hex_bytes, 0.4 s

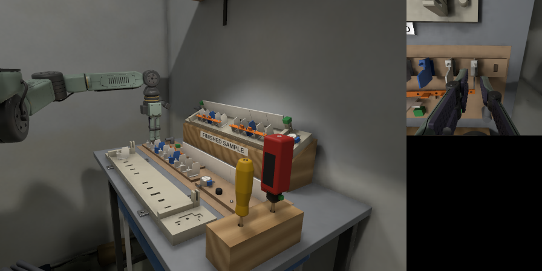R -218 277 1032, 0 100 0, -55 0 83, 20. Base. Camera 339, 0 26 97, 100 -1 0

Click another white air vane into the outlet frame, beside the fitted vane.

8047FD8478017FF81CD55800800800
